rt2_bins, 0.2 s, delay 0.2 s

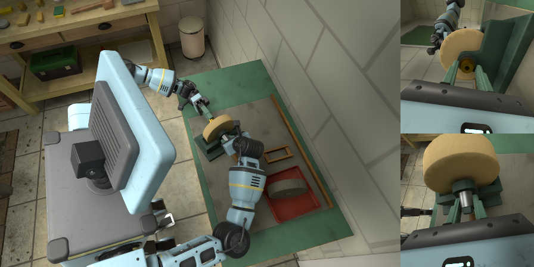R 509 141 975, -14 65 -75, 98 22 0, 27. L 482 265 979, 23 -97 -1, 16 4 -99, 39. Base. Camera 289 -301 1922, 11 47 -87, 94 -33 -6

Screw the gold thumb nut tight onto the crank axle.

0 128 128 128 128 128 128 254 128 128 128 131 116 128 203 128 128 128
